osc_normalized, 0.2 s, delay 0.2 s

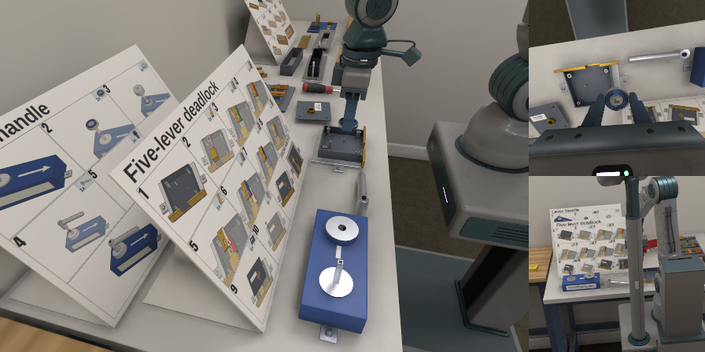R 402 105 124, 0 -1 -100, 4 100 -1, 41. Base. Camera 420 712 452, 21 -74 -64, -97 -26 -2

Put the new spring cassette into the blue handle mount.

[-0.007, 0.283, -0.001, 0.000, -0.005, -0.309, 0.44, 0.000, 0.000, 0.000]
